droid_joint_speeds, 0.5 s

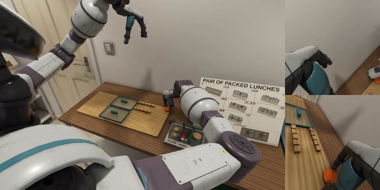R joints 87 25 -77 79 76 -51 -11, 802 66 32, 1 1 -100, 48 88 2, 24, tips 22 26 153, 23 88 155, 9 54 80. L joints 101 44 -42 106 62 -108 43, 719 240 488, 0 0 -100, -100 0 0, 119, tips 22 14 152, 30 -130 154, 6 -130 154. Torso joints 500. Base. Camera 88 -388 716, 59 57 -57, 66 -75 -6

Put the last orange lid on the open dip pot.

[0.00, 0.00, 0.00, 0.00, 0.00, 0.00, 0.00, 0.76, 0.000, -0.016, 0.000, 0.000, 0.013, 0.000, 0.000, 0.000, 0.004, 0.00, 0.00, 0.00, 0.00, 0.00, 0.00, 0.00, 0.00, 0.000, 0.000, 0.000, 0.000, 0.000, 0.000, 0.000, 0.000, 0.000, 0.000, 0.000, 0.000, 0.000]
